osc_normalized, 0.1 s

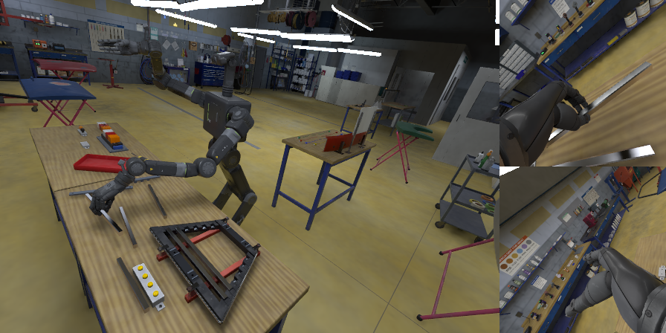R 555 -244 1530, 87 47 -11, 47 -88 -1, 96, tips 15 -12 123, 21 106 124, 4 106 125, -13 107 122, -28 104 102. L 688 291 931, 15 2 -99, -97 -17 -15, 11, tips 14 -37 125, 21 -64 126, 3 -62 126, -10 -40 66, -21 -39 60. Base. Camera 716 1221 1587, -57 -71 -43, -81 56 15

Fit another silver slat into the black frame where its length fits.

[0.000, 0.000, 0.000, 0.000, 0.000, 0.000, -1.00, 0.000, 0.000, 0.000, 0.000, 0.000, 0.000, 0.000, 0.000, 0.000, 0.000, 0.000, 0.000, 0.000, 0.000, 0.000, -0.068, 0.128, 0.049, 0.007, -0.044, -0.003, 1.00, 0.000, 0.000, 0.000, 0.000, 0.000, 0.000, 0.000, 0.000, 0.000, 0.000, 0.000, 0.000, 0.000, 0.000, 0.000, 0.000, 0.000, 0.000]
